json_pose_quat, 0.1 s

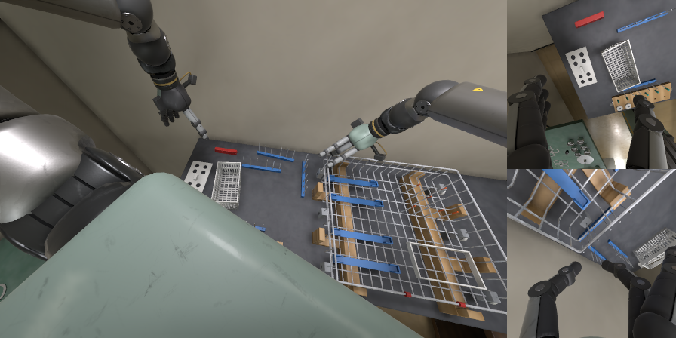R 627 -14 219, -5 43 -90, -94 27 18, 30, tips 0 -25 145, 23 102 129, 0 23 146, -23 102 129. L 343 442 337, 0 0 -100, 0 -100 0, 126, tips 0 76 145, 23 -74 147, 0 -74 147, -23 -74 147. Base. Camera 113 38 733, 45 28 -85, 54 -84 0
{"right": {"position": [0.627, -0.014, 0.219], "rotation": [0.108, -0.571, 0.791, 0.192], "gripper": 0.030, "thumb": [0.000, -0.025, 0.145], "index": [0.023, 0.102, 0.129], "middle": [0.000, 0.023, 0.146], "ring": [-0.023, 0.102, 0.129]}, "left": {"position": [0.343, 0.442, 0.337], "rotation": [0.001, 1.000, 0.000, -0.001], "gripper": 0.126, "thumb": [0.000, 0.076, 0.145], "index": [0.023, -0.074, 0.147], "middle": [0.000, -0.074, 0.147], "ring": [-0.023, -0.074, 0.147]}, "base": [0.000, 0.000, 0.000]}

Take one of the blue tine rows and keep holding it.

{"right": {"position": [0.627, -0.013, 0.219], "rotation": [0.108, -0.571, 0.791, 0.191], "gripper": 0.075, "thumb": [0.000, -0.055, 0.150], "index": [0.023, 0.084, 0.142], "middle": [0.000, 0.053, 0.151], "ring": [-0.023, 0.084, 0.142]}, "left": {"position": [0.343, 0.443, 0.336]}}
